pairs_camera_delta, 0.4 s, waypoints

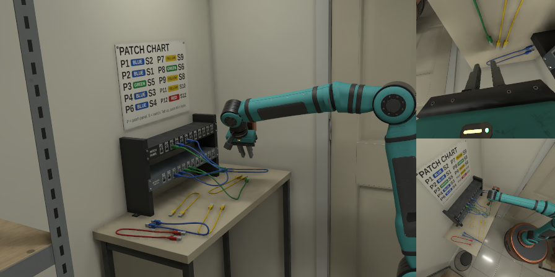R 157 64 1705, 28 70 65, -89 -5 44, 23. Camera 599, -6 -97 -23

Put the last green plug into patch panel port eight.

position x=+6 y=+105 z=+68 rotation rx=+6.0 ry=-15.0 rz=+3.3
